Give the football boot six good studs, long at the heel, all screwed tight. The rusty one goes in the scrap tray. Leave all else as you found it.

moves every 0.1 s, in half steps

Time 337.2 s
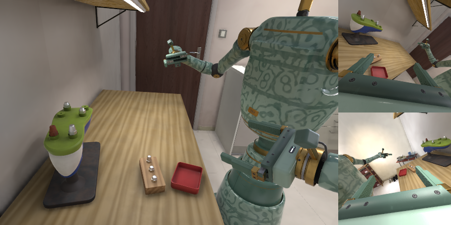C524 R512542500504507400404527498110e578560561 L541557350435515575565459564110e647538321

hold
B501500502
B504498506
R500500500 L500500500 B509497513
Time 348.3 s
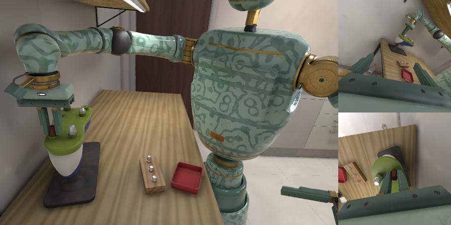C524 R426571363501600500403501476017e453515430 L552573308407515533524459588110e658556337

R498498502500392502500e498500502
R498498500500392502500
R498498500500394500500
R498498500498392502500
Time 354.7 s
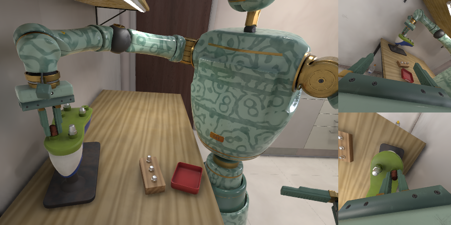C524 R426571363501600500427501432017e453514430 L552573308407515533524459588110e659556337

R500494500500392500500
R502492500500396500500
R502492500500410500500
R502490500500430500500
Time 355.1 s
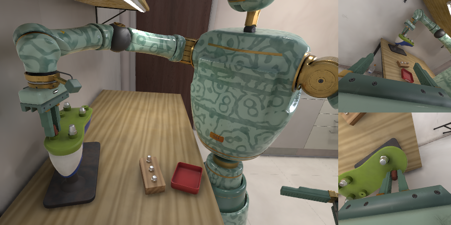C524 R426571363501600500498500400017e453512430 L552573308407515533524459588110e659556337

R502490500500460500500
hold
hold
hold
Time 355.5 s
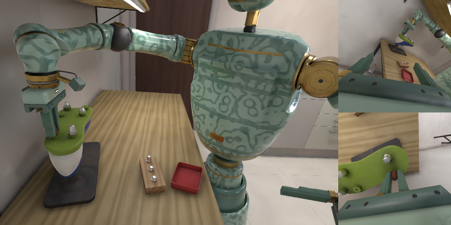C524 R426571363501600500510500401017e453512430 L552573308407515533524459588110e659556337

R502492500500526500510
R502494500498552500500
R502494502500580500500
R500502504500598500500e496512500
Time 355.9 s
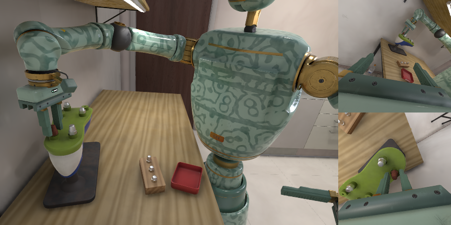C524 R427570363500600500466500406027e453512430 L552573308407515533524459588110e659556337

R500502502500606500500
R500502502500606498500
R500500502500608498500
R500498500500606500500
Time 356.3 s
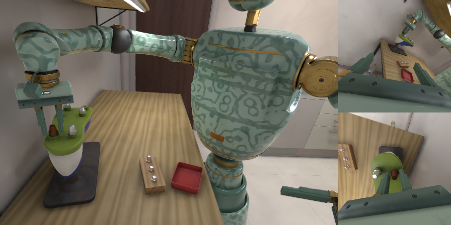C524 R426570363501600500414501449027e453514430 L552573308407515533524459588110e658556337

R500498500500608500500
R502500502498608500500
R500500502498606500500
R500500502500606500500
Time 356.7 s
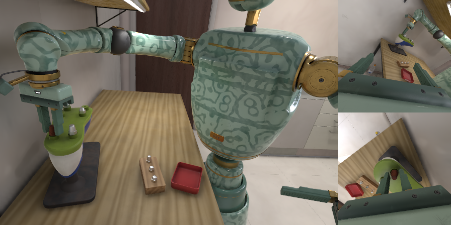C524 R426570363501600499406501535027e453515430 L552573308407515533524459588110e658556337

R500498500500608500500
R502498500500608500500
R500498502500606500500
R500500502500608500500
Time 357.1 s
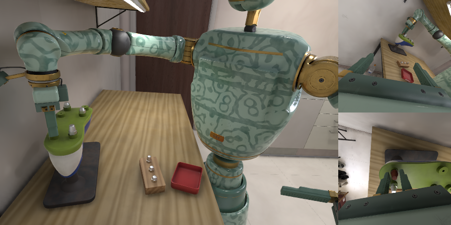C524 R426570363500600500459500591027e453516430 L552573308407515533524459588110e658556337

R500500500500608500500e500516498
R500500500500608498500
R500500502500606498500
R502498502500606500500
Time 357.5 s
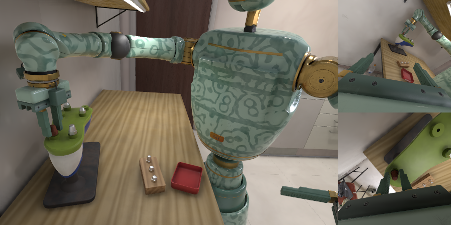C524 R426570363501600500537500593027e452519430 L552573308407515533524459588110e659556337

R502498502500608500500
R500498500500608500500
R500500500500608500500
R500500500500606500500
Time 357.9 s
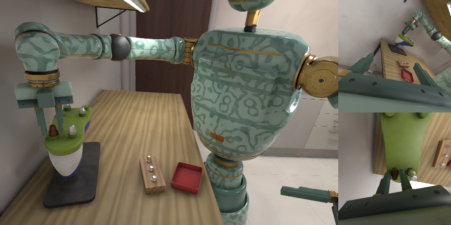C524 R426570363501600500592500539027e453521430 L552573308407515533524459588110e659556337

R500500502500606500500
R500498502500604500500
R502498502500590500500
R502500502500566500473
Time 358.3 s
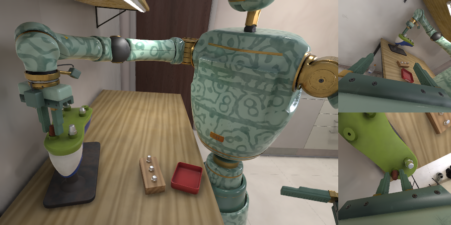C524 R426570363500600500597500476027e453523430 L552573308407515533524459588110e659556337

R500500500500516500500
R500500502500464500500
R500500500500424500500
R500500500500402500500
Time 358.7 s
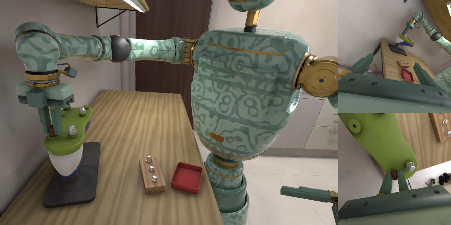C524 R426570363501600500600499502017e453522430 L552573308407515533524459588110e659556337

R500500500500394500500
R500500502500394500500
R500500502500392500500
R500500500500392500500
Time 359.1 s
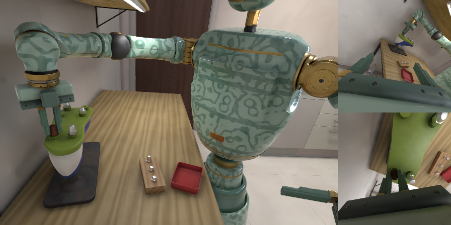C524 R426570363501600500569499573017e452520430 L552573308407515533524459588110e659556337

R500500500500394502500
R500500500500394502500
R500498502500392500500
R500498502500392500500
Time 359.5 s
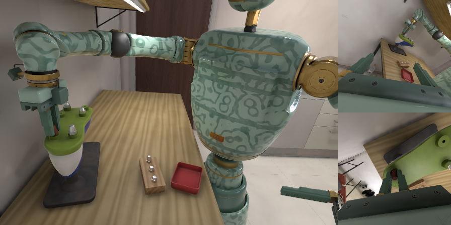C524 R426570363501600500496500600017e453518430 L552573308407515533524459588110e659556337

R500498502500392502500e498500500
R502498502500394502500
R502498502500394500500
R502498502500394500500
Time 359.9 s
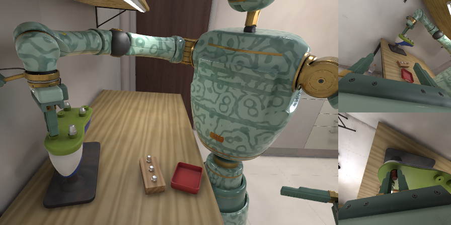C524 R426570363501600500427501568017e453517430 L552573308407515533524459588110e659556337

R500498502500392502500
R500498502500392502500
R500498502500392500500
R500498502500392500500
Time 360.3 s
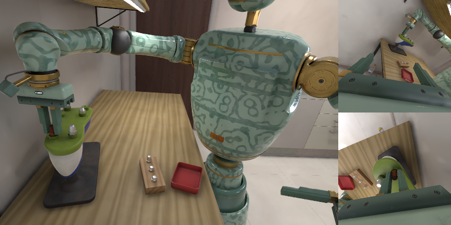C524 R426570363501600500400501494017e453515430 L552573308407515533524459588110e659556337

R500498502500392502500
R500498502500394502500
R500498502500394500500
R500498502500392502500
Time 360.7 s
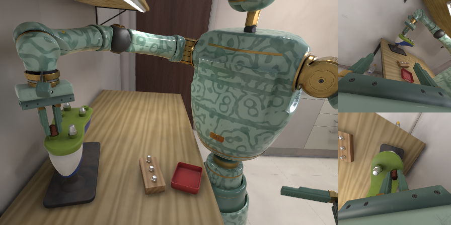C524 R426570363501600500427501432017e453514430 L552573308407515533524459588110e659556337

R500496502500394502500
R500496502500396502500
R500494500500410502500
R500494500500430502500
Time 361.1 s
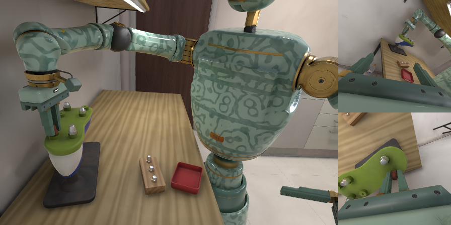C524 R427570363501600500498500400017e453512430 L552573308407515533524459588110e659556337

R500494500500460502500
hold
hold
hold
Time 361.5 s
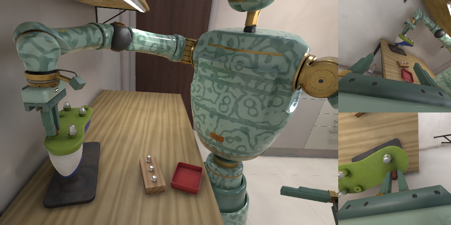C524 R427570363501600500509500400017e453512430 L552573308407515533524459588110e659556337

R500496500498524500510
R500498500498552500500
R500500502500578500500
R500502502500596500500
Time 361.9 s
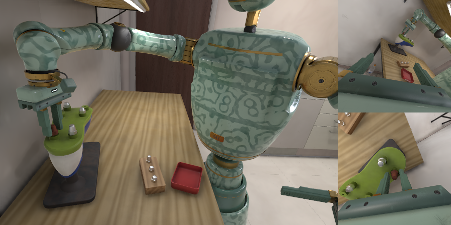C524 R426570363501600500467500406027e453512430 L552573308407515533524459588110e659556337

R500502500500606500500
R500500502500608500500
R500500502500606500500
R500500502500608500500e498512502
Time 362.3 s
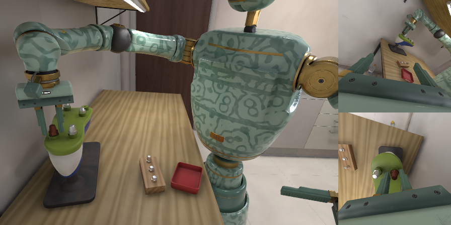C524 R426570363501600500410500457027e453513430 L552573308407515533524459588110e659556337

R500500500500608500500
R500500500500606500500
R502498500498606500500
R502498502498606500500
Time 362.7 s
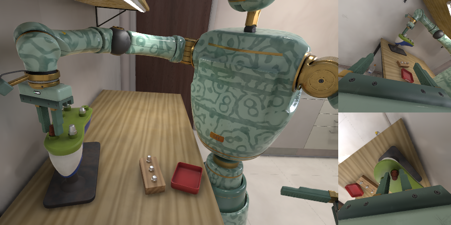C524 R426570363500600500406500535027e453515430 L552573308407515533524459588110e659556337

R500498502500608500500
R500500502500608498500
R500500500500608500500
R500500502500608500500
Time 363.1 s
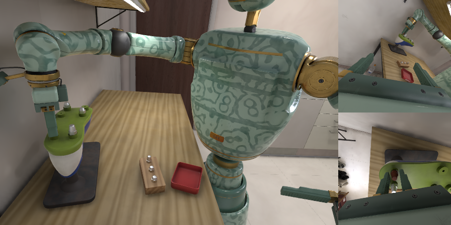C524 R426570363500600500460500592027e453517430 L552573308407515533524459588110e659556337

R502498502500606500500
R502498502500606500500
R500500500500608500500
R500500500500608500500e502516498
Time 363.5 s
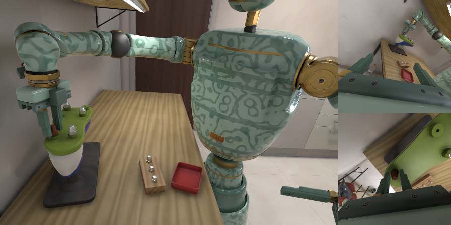C524 R426570363500600500537500593027e452518430 L552573308407515533524459588110e659556337

R500500500500608500500
R500500502498608500500
R500500502498606500500
R500498502500606498500
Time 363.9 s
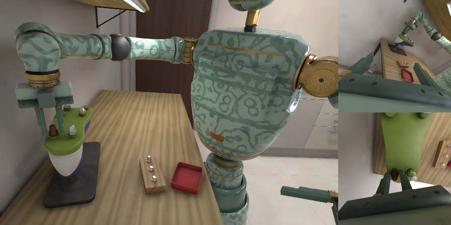C524 R426570363500600500592500539027e452521430 L552573308407515533524459588110e658556337

R502498500500608498500
R502498500500604500500
R502500502500588500500
R500500502500566500473
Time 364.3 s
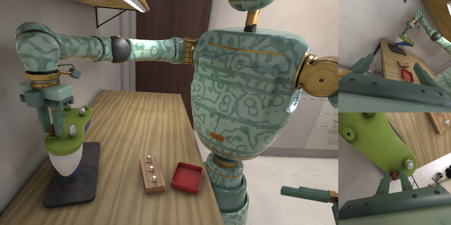C524 R426570363500600500595500470027e453523430 L552573308407515533524459588110e658556337

R500500502500516500500
R500498500500464500500
R500498500500424500500
R500498500500402500500
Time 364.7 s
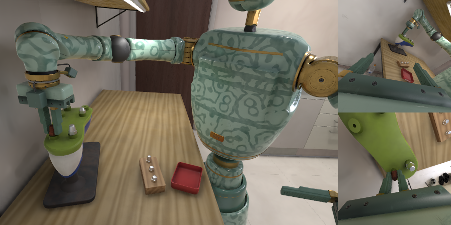C524 R426570363501600500600499492017e453522430 L552573308407515533524459588110e658556337

R500498500500394500500
R500498500500392502500
R500498500500392502500
R500498500500392500500
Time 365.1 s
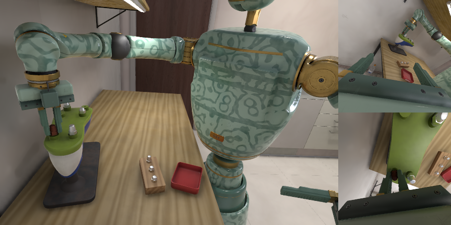C524 R426570363501600500576499565017e452520430 L552573308407515533524459588110e658556337

R500498500500392500500
R500498500500392502500
R500498500500392502500
R500498500500394500500
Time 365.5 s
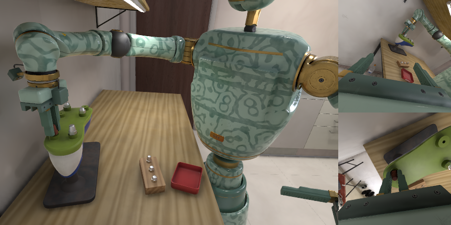C524 R426570363501600500497500600017e453518430 L552573308407515533524459588110e658556337

R502498500500394502500
R502498502500392502500
R502498502500392500500
R502498502500394500500
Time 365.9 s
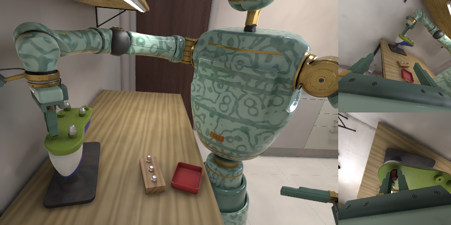C524 R426570363501600500426501568017e453516430 L552573308407515533524459588110e658556337

R500498502500392500500e500500500
R500498502500392502500
R500498502500392502500
R500496502500394500500
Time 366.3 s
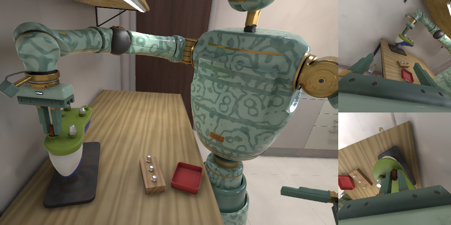C524 R426570363501600500400501504017e453515430 L552573308407515533524459588110e659556337

R500496502500394502500
R500496502500394502500
R500496502500392502500
R500496502500392502500
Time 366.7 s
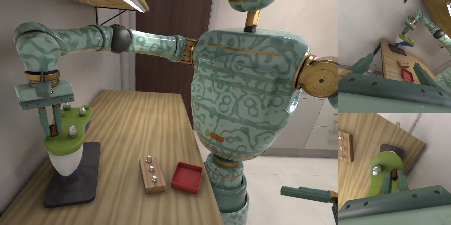C524 R427570363501600500427501432017e453513430 L552573308407515533524459588110e659556337

R500494502500392502500
R500494500500396502500
R500494500500410500500
R500492500498430502500
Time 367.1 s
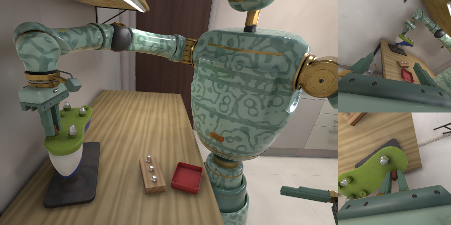C524 R427570363501600500498500400017e454512429 L552573308407515533524459588110e659556337

R500492500498460502500
hold
hold
hold
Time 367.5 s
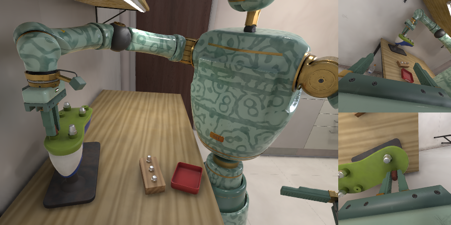C524 R427570363501600500510500401017e453512430 L552573308407515533524459588110e659556337

R498494500500526500510
R498496500500552500500
R500496500500580500500
R502502502500598500500
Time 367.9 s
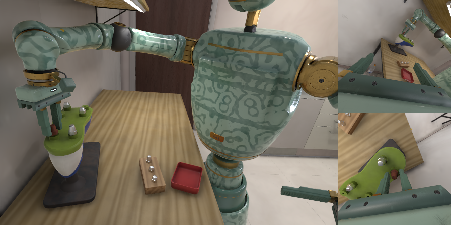C524 R426569363501600500466501406027e454512429 L552573308407515533524459588110e659556337

R502502502498606500500
R502500502498606500500
R500498502500608500500
R500498500500608500500e500510500
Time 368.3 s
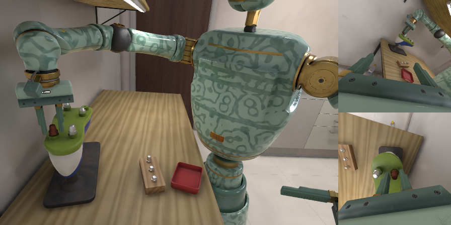C524 R426570363501600500414501449027e453513430 L552573308407515533524459588110e659556337

R500500500500608500500
R500500502500606500500
R500498502500606500500
R500500500500608500500
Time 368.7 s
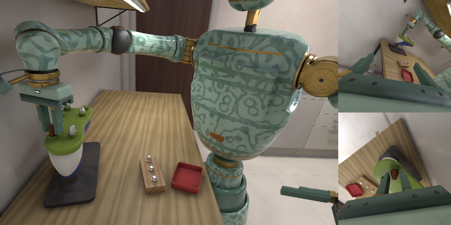C524 R426569363501600500406500535027e453515430 L552573308407515533524459588110e658556337

R500500500498608500500
R502500502498608500500
R500498502500606500500
R500498500500608498500
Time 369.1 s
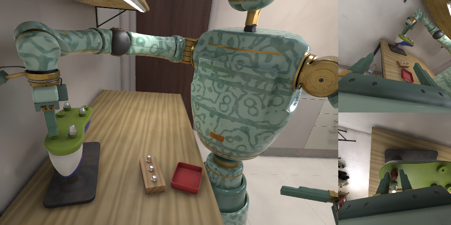C524 R426569363500600500460500592027e453516430 L552573308407515533524459588110e658556337

R500500500500608500500
R502500502500608500500
R500500502500608500500e500516500
R500498502500608500500
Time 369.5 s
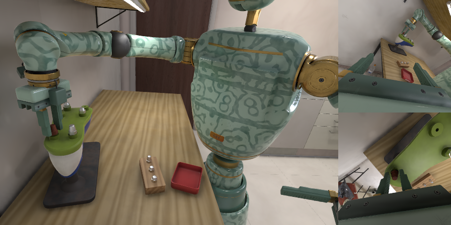C524 R426570363500600500538500592027e453518430 L552573308407515533524459588110e658556337

R500500502500606500500
R502500500500606500500
R500498500498608500500
R500498500498608498500
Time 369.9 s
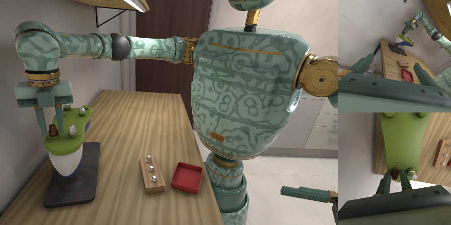C524 R426569363500600500593500537027e453520430 L552573308407515533524459588110e658556337

R500500502500608498500
R502500502500604500500
R502498502500588500500
R500498502500566500473
